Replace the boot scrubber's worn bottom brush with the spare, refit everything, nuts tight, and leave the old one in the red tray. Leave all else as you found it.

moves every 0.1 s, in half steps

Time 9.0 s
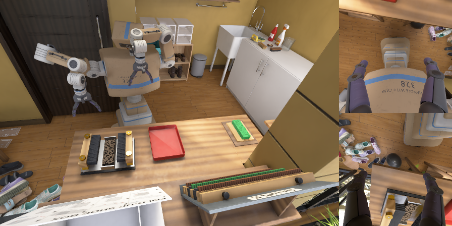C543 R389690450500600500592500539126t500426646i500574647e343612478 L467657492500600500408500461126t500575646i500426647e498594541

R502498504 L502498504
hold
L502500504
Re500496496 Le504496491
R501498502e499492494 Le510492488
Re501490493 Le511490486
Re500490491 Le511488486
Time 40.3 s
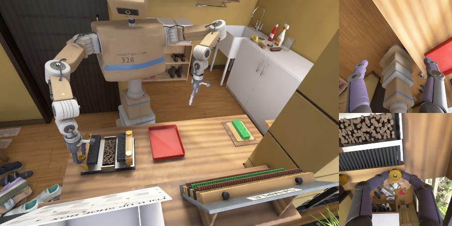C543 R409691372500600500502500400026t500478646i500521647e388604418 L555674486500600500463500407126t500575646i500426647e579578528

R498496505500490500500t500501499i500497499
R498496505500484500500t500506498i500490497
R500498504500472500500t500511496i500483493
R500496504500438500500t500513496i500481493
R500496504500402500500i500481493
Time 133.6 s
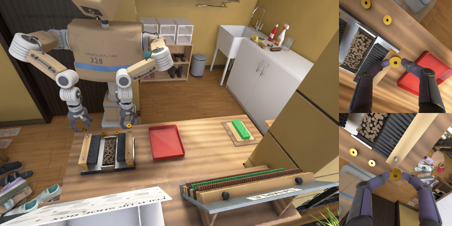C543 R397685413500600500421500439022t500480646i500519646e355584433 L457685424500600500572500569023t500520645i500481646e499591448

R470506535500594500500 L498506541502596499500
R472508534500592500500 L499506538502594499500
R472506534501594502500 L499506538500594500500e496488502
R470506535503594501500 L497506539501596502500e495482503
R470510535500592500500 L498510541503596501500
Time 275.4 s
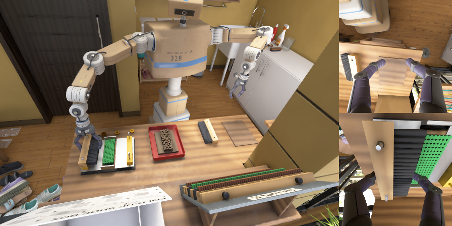C543 R411698390508597477599495516075t500453646i500545647e414609457 L631674498500600499594500535054t500536646i500466647e657583540

R502490504t500497500i500503500 L547514519495498498500
R503468505500498500500t500495500i500504500 L560520522495498498500
R508446507500496500500t500493500i500508500 L565524523494498496500
R529446519503486501500t500496500i500506500 L570524523492498497500
R554460531505472502500t500499500 L571522525492498497500
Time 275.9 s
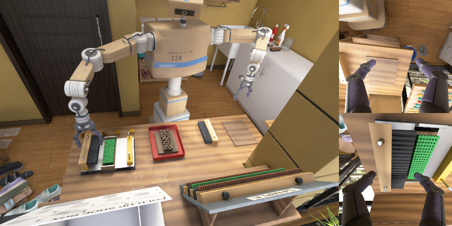C543 R414689392509597478598496521090t500445646i500552647e412605459 L647680503502600494593500537094t500556646i500445647e662589553

R575470543506458504500t500501500i500501500 L571524525494498496500
R593476552506448504500 L571524525494498496500i500499500
R599480556507446505500 L570524523492498497500
R602480557507444505500 L571524525492498497500
R605480557507444505500 L572526524493498495500
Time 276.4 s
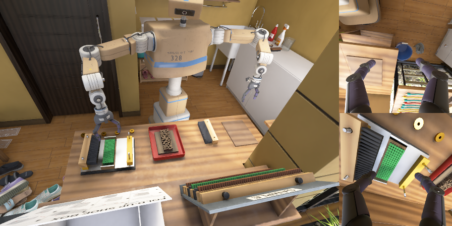C543 R437683405512599488579498561090t500446646i500553647e409603461 L666687509504599488592501538095t500556646i500445647e664595566

R602480557507444505500e524490472 L570524523493498495500
R601480555508444507500e536480464 L568522524494498496500
R602480557506444508500e543474461 L570522523492498497500
R603480558504444507500e552468456 L570524523492498497500e499524521
R603480558504444507500e562458454 L570524523493498495500
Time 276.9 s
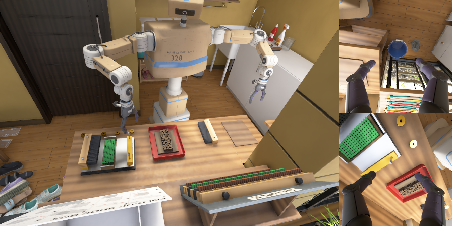C543 R464679420508600497539499592090t500446646i500553647e418597453 L685694515507598483592501540095t500556646i500445647e664599572

R602480557504446507500e576454451 L565522523494498496500
R598480554502446508500e590452453 L560518522494498496500
R590482551502450508500e594450460 L546514517494498496500
R571486545501460506500e585452473 L532510511
R546488530499474503500e555468486 L520504508
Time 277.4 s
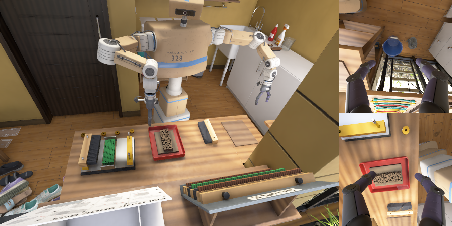C543 R489674433500600500494500600090t500446646i500553647e440584443 L700700519509597478591501541095t500556646i500445647e664602572

R524492517500484500500e532486493 L512500505499498498500
R507496505
R501498502 L498496501499500498500
hold
hold
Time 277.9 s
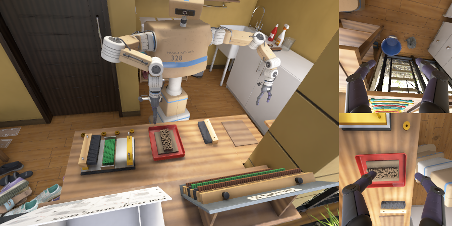C543 R493674436500600500487500599090t500446646i500553647e444583442 L702700520510597477591500541095t500556646i500445647e664602572

hold
hold
R496500500
R493500499
hold
hold
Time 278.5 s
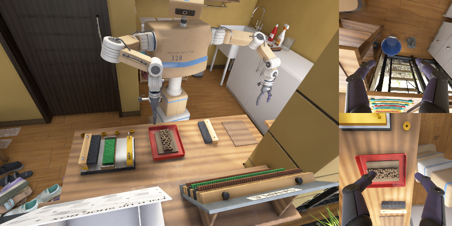C543 R492674435500600500487500599090t500446646i500553647e443583442 L702700520510597477591500541095t500556646i500445647e664602572

R498498501
hold
B500498499
B499490496
B498476492
B497463488
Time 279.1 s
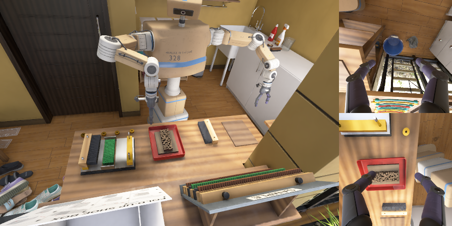C543 R485674434500600500488500599090t500446646i500553647e437583441 L696701515510597477592500540095t500556646i500445647e660602569

B496453485
B495444482
L497498504 B495439480
B495437479
B494439479
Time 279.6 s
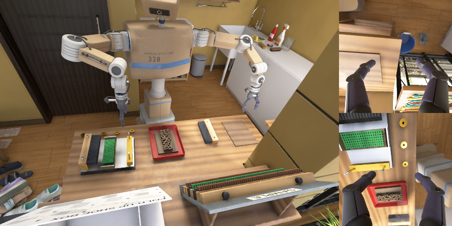C543 R443674426500600500496500600090t500446646i500553647e395583438 L659700491508597477595500533095t500556646i500445647e628602547

B495445481
B496453484
B497465488
B498479493
B499490497
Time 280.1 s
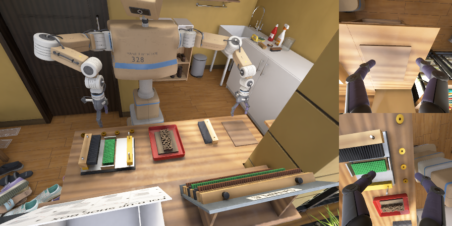C543 R423674424501600500500500600090t500446646i500553647e377583437 L642700481508597477596500529095t500556646i500445647e613602538

B500490497
B500479493
B500465489
B499453485
B499445483
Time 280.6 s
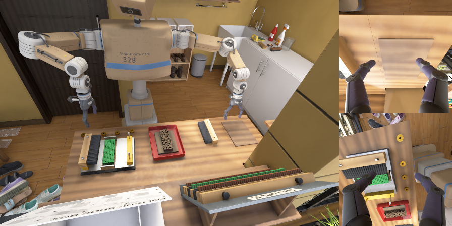C543 R403674422500600500504500600090t500446646i500553647e359583437 L624700470506597476597500525095t500556646i500445647e600602530

B499439481
B499439480
B498440480
B499446483
B499454486
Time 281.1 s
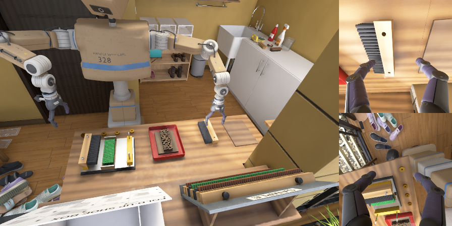C543 R366674419500600500511500599090t500446646i500553647e324583437 L590700452505597476598500519095t500556646i500445647e569602513

B499465489
B500479493
hold
hold
hold
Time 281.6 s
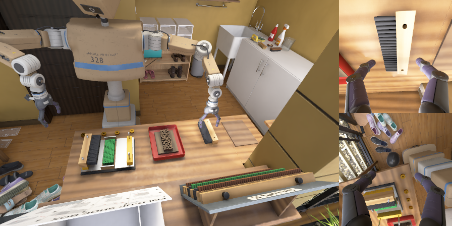C543 R358674418500600500512500599090t500446646i500553647e312583437 L582701448504597476599500517095t500556646i500445647e559602508

hold
hold
hold
hold
hold
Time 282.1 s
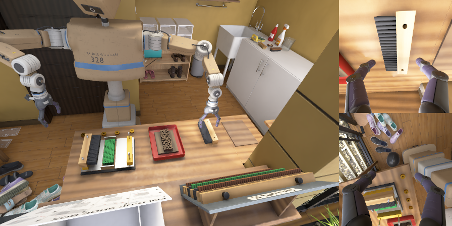C543 R358674419500600500512500599090t500446646i500553647e312583437 L582700448504597476599500517095t500556646i500445647e559602508

L498514501
L497532499
L497540499
L498538501
L497530504
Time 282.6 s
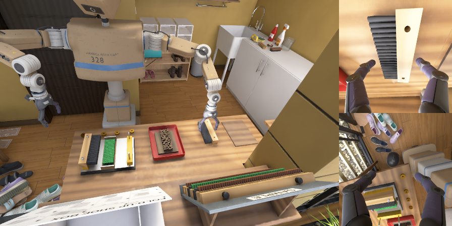C543 R358674418500600500512500599090t500446646i500553647e312583437 L582710448504597476599500517095t500556646i500445647e558606504

L497522504
L498510501
hold
L496496502
hold
Lt500495500i500504500
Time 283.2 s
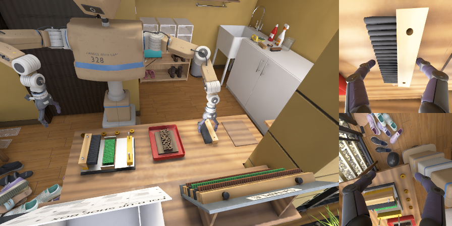C543 R358674419500600500512500599090t500446646i500553647e312583437 L582712447504597476599500517094t500556646i500445647e557608503

hold
Li500504500
Lt500498500i500504500
Li500504500
Lt500498500i500505500
Lt500497500i500505500
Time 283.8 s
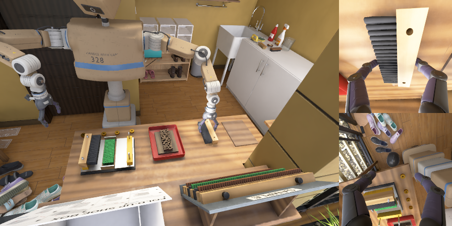C543 R358674419500600500512500599090t500446646i500553647e312583437 L582712447504597476599500517081t500550646i500452647e557608503

Lt500497500i500505500
Lt500500499i500500499
Lt500491500i500515499
Lt500479498i500531495
Lt500470496i500543490
L496494502
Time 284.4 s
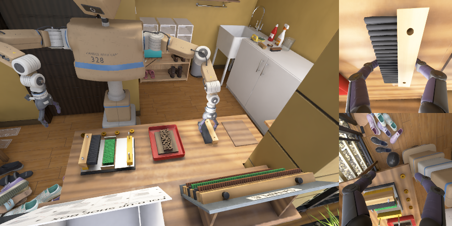C543 R358674419500600500512500599090t500446646i500553647e312583437 L582712447504597476599500517075t500548646i500456646e557608503

L486480498t500468494i500544488
L471466490
L440462478
L413466469
L400466465
